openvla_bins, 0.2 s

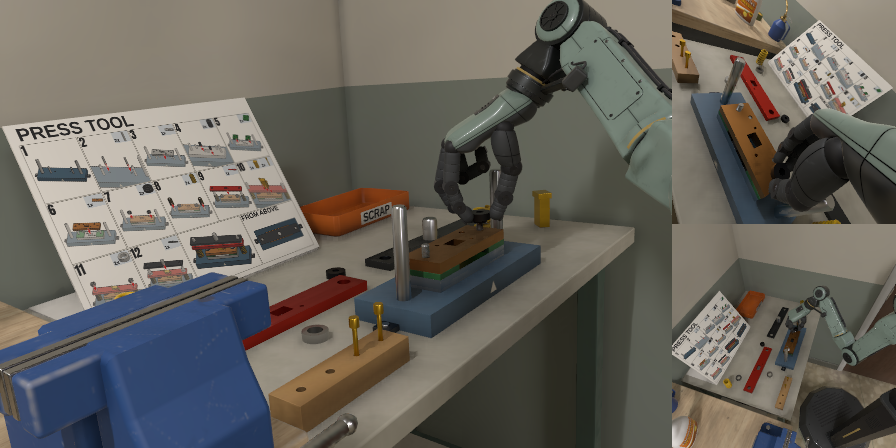R 202 -21 880, 9 96 25, -98 4 19, 21, tips 20 35 148, 31 75 150, 8 76 149, -13 52 67. Base. Camera 306, -8 -97 -24

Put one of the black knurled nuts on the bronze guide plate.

128 132 129 128 128 128 15 128 128 128 128 128 128 128 128 128 128 128 128 128 128 128
